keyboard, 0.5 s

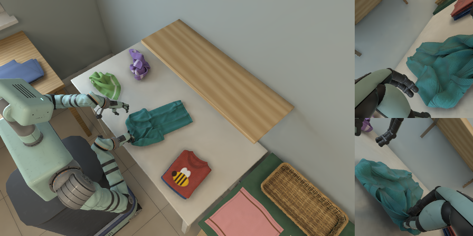R -250 1224 586, 27 95 19, 77 -32 55, 0, tips 13 33 106, 18 43 106, 3 40 106. L -310 1189 748, 13 99 4, -94 14 -32, 40, tips 13 -13 104, 17 -65 106, 3 -66 106. Base. Camera 1276, 0 86 51, 100 0 0

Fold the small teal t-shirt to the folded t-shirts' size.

R> a23 f1 s9 i7 l9
